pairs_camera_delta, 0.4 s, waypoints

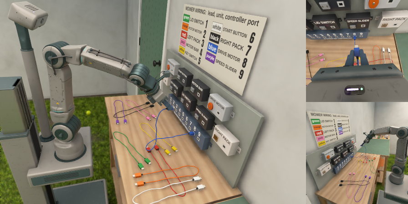R 73 19 926, 57 58 59, 36 47 -81, 17. Base. Camera 1562, 7 -87 -48

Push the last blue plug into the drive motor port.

position x=+77 y=+18 z=-80 rotation rx=-0.3 ry=+2.6 rz=+1.6 grip=-17 | base forward=+0 left=+0 turn_left=+0.0
